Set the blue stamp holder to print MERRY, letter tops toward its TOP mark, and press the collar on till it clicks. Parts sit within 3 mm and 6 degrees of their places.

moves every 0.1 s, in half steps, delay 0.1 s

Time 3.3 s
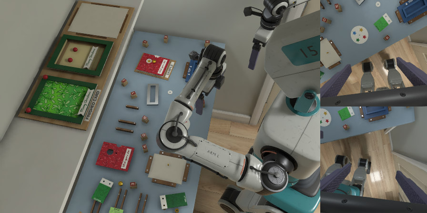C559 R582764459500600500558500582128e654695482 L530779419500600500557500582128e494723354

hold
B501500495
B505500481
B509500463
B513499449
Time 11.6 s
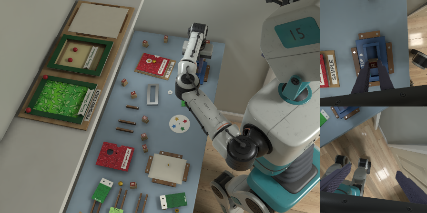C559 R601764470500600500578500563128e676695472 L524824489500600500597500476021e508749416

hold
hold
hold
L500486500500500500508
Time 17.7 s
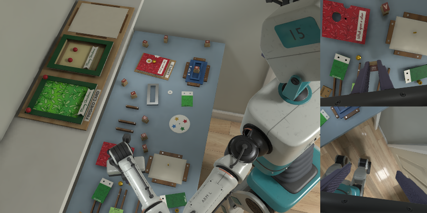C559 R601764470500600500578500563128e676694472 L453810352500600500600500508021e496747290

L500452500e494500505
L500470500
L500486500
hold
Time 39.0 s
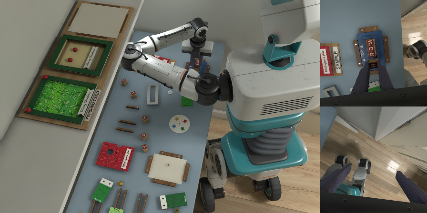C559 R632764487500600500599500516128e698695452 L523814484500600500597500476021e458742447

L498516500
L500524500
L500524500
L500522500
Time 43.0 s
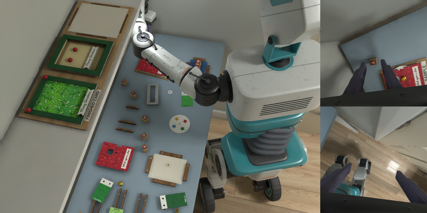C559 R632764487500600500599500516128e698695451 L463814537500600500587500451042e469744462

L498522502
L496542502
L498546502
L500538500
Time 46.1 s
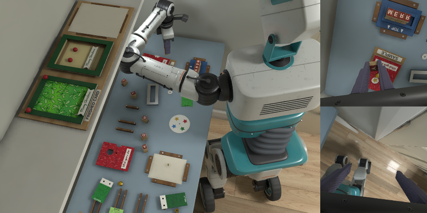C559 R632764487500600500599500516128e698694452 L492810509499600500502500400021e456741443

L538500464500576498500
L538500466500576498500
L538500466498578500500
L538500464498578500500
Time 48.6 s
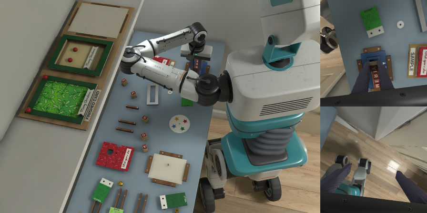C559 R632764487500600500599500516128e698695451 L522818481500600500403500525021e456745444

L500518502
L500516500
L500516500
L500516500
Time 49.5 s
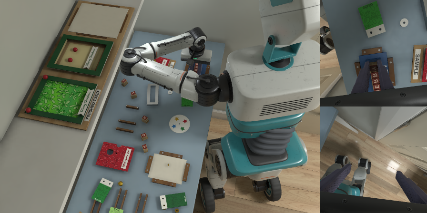C559 R632764487500600500599500516128e698695451 L522824481500600500403500524021e457747445

hold
hold
L500488500500500500540
L500468500500500500540
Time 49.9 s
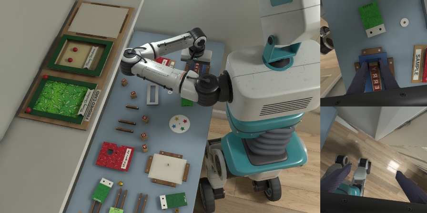C559 R632764487500600500599500516128e698695451 L522823481500600500403500524055e457747445

L496454498500498500521
L487452493
L466456488500496500500
L439466475500492500500
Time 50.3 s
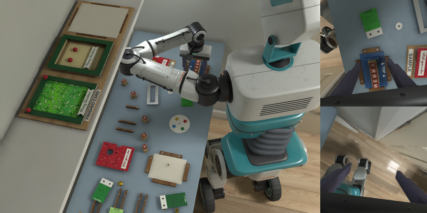C559 R632764487500600500599500516128e698695451 L518813479500600500403500523076e454743440

L415476463500490500500
L401490457498488500500
L394498455498488502500
L392500456500488502500
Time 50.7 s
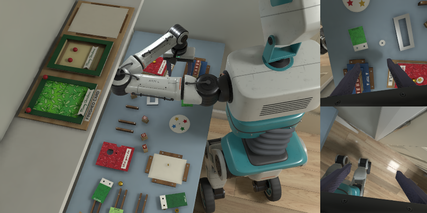C559 R632764487500600500599500516128e698695451 L497810471500600500401500514076e448745414

L392502456500486502500
L396510455498486500500
L415520463498490500500e518510422
L445532478500494502500e513508454
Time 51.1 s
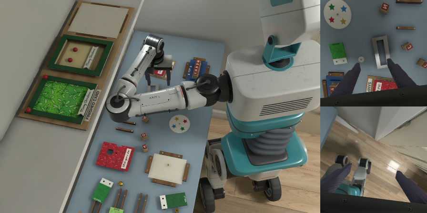C559 R632764487500600500599500515128e698696451 L476812461501600500400501505076e450747390

L471532489e508504479
Le504500496
L498504500
hold
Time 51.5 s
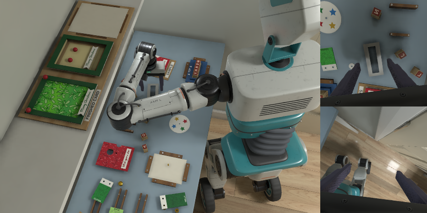C559 R632764487500600500599500516128e698695451 L472816460500600500400500504076e451747387

hold
L500524500500498500500
L500546502
L500548502498498500500
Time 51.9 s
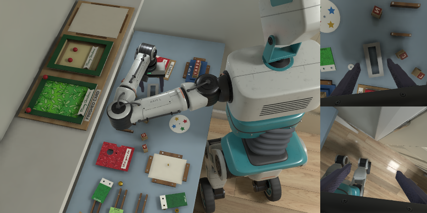C559 R632764487500600500599500516128e698695451 L472822460500600500400500503076e450747388

L500538500
L500526500
L500516500
hold
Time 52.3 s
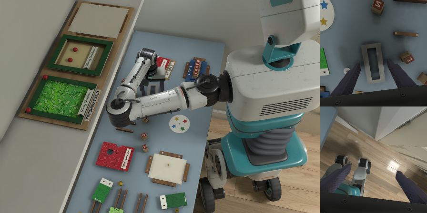C559 R632764487500600500599500516128e698695451 L472828460500600499400500502076e450747390

L500502500
hold
L500500500500500500460
L500500500500500500460
L500500500500500500460
hold
L500500500500500500460
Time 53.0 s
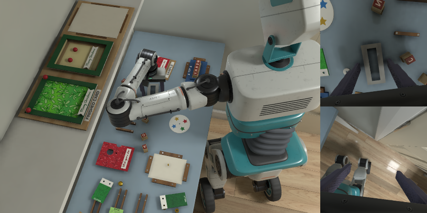C559 R632764487500600500599500516128e698695451 L472828460500600499400500502059e450747390

L500500500500500500460
L500500500500500500490
L500500500500500500490
L500500500500500500490
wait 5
L500476500
L502452502
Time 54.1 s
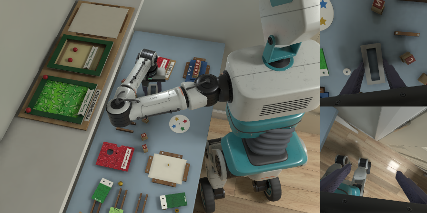C559 R632764487500600500599500516128e698695451 L472826460500600499400500502051e450747389

L511442505500502500500
L522440514
L552444531500506500500
L582454549500510500500
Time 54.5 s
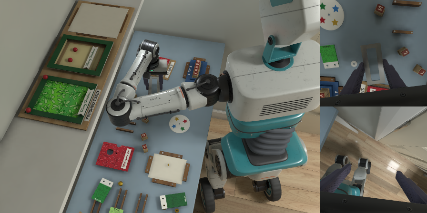C559 R632764487500600500599500516128e698695451 L478813464500600500400500505051e449746394

L597474560500512500500
Re500500500 L604490563500514498500e500484631
L608500563500514498500e513480635
L608500565502512500500e527482636
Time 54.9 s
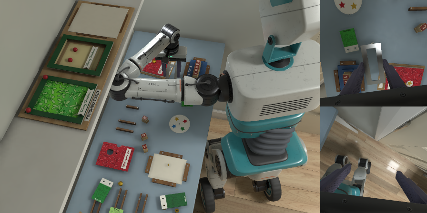C559 R632764487500600500599500516128e698695451 L501810477499600499401499515051e449743423

L606502563502512498500e538486627
L599504559502512498500
L577514546502510498500
L552522531502506498500
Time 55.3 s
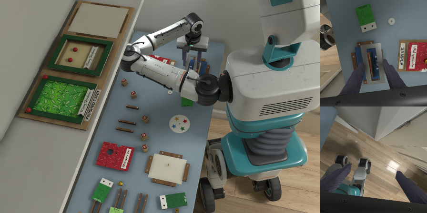C559 R632764487500600500599500516128e698695451 L522811489499600499403499523051e459741449

L524530515
L506532503
L500520500500500500500
hold
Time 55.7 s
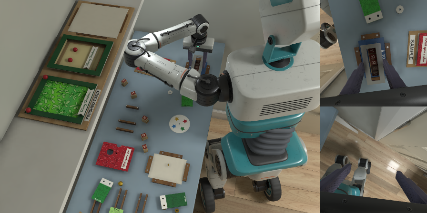C559 R632764487500600500599500516128e698695451 L525817491500600500403500524051e461744452

hold
hold
L498504498
L498508498
L498512498
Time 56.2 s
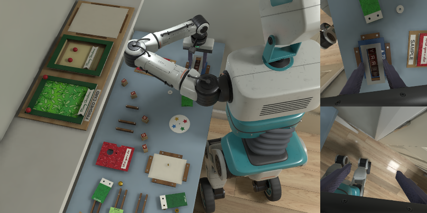C559 R632764487500600500599500516128e698695451 L525818491500600500403500524051e461744452

L500516500
L500520500
L500518500
L500512500
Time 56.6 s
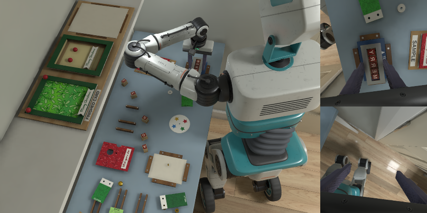C559 R632764487500600500599500516128e698695451 L524822491500600500403500524051e461746452

hold
hold
hold
L498504500495500494500
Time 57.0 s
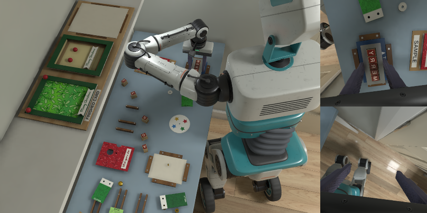C559 R632764487500600500599500516128e698695451 L525823491500600500403500524051e461746452

L498510502493502491500
L500510500495502494500
L504506498
L504504496502500504500
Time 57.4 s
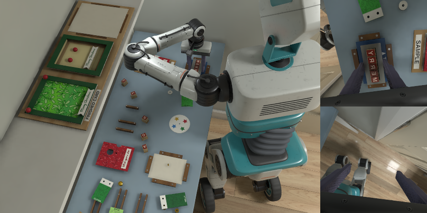C559 R632764487500600500599500516128e698695451 L525824491504600496403505525051e460748451

L500506498505500506500
L500508500504500504500
L500512500502500504500
L498518502502500504500
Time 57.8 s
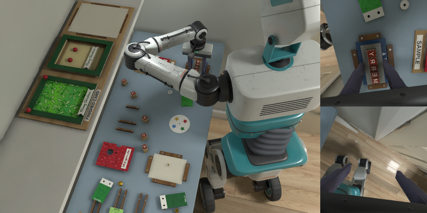C559 R632764487500600500599500516128e698695451 L525826491500600499403501525051e461748452

L498522502
L498530500
L498536500
hold
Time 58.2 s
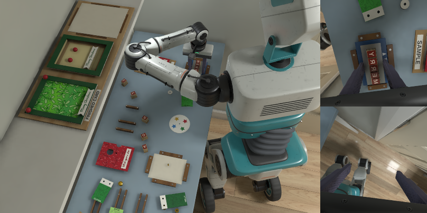C559 R632764487500600500599500516128e698695451 L525827491500600500403500525051e461749452

L498536500
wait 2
L498524500
L498514500
L498506500
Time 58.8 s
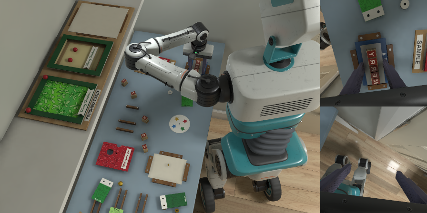C559 R632765487500600500599500515128e698695451 L525827491500600500403499525051e461749452

L498498500e500494500
L498494500e500486502
L500492502e500488502
L500492500e500496500
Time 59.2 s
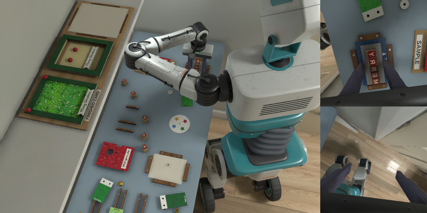C559 R632765487500600500599500515128e698696451 L524826491500600500403500524051e461747452

L500494500
hold
hold
Re502490504 L500504500
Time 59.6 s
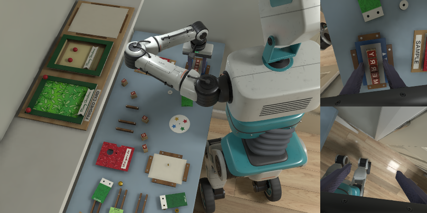C559 R632764487500600500599500516128e698696451 L524826491500600500403500524051e461747452

L500510500500500500510
L500510500500500500509
hold
hold
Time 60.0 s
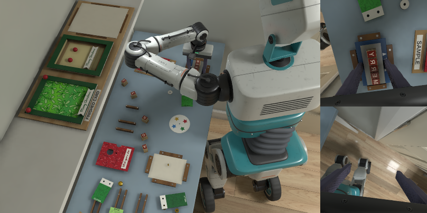C559 R632765487500600500599500515128e698694452 L524827491500600500403500524061e461747453

L500498500
L500484500
L500468498500500500540
L501446492
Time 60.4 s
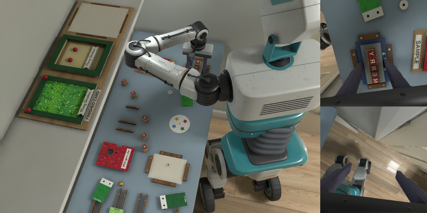C559 R632764487500600500599500516128e698694452 L524823491500600500403500525060e461745452

L500424486
L501410476
L500406466
L500418462e492460479
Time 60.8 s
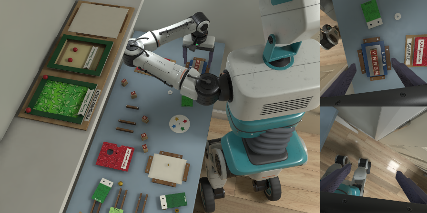C559 R632764487500600500599500516128e698694452 L525804486500600500403500525100e459738449

L500436466
L500466480
hold
L500500500
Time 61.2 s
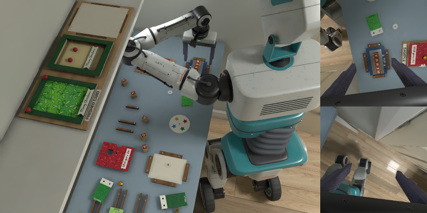C559 R632764487500600500599500516128e698695452 L524796481500600500403500525100e458734446

hold
hold
hold
hold
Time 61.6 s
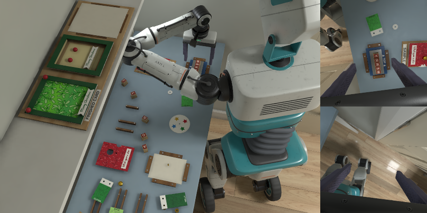C559 R632764487500600500599500516128e698695452 L525796481500600500403500525100e458734446

hold
hold
hold
hold
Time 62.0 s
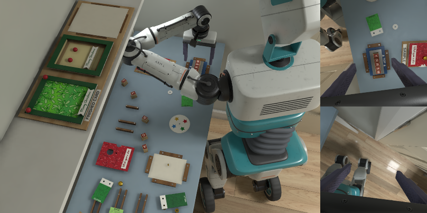C559 R632764487500600500599500516128e698695452 L525796481500600500403500524100e458734446

done
